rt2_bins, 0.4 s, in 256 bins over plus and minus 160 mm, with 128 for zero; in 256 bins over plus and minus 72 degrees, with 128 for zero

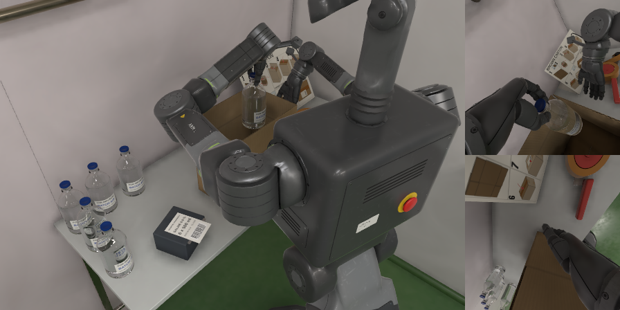R 587 -216 980, 5 96 -29, -1 -29 -96, 28, tips 55 104 74, 26 141 101, 4 154 102, -18 145 97, -40 123 85. L 538 -125 1124, 13 -4 -99, -94 31 -14, 21, tips 16 -29 124, 24 -64 125, 6 -66 125, -10 -42 56, -22 -42 51. Base. Camera -367 460 1705, 67 -37 -64, -49 -87 -2

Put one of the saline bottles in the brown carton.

0 128 128 128 128 128 128 181 128 128 128 128 128 128 128 128 128 128 128 128 128 128 128 131 127 64 128 128 128 239 128 128 128 128 128 128 128 128 128 128 128 128 128 128 128 128 128 128
